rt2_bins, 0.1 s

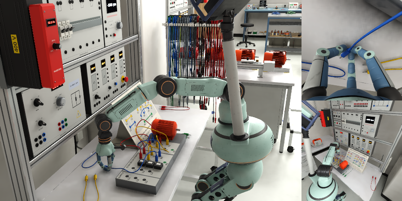R 500 433 15, 0 1 -100, 16 99 1, 7, tips 0 -23 146, 6 1 147, -5 2 147. Base. Camera -184 1589 881, 33 -87 -36, -94 -34 -3

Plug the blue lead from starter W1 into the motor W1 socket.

0 128 128 129 128 128 128 244 128 131 127 124 126 126 132 126 126 128 128 128
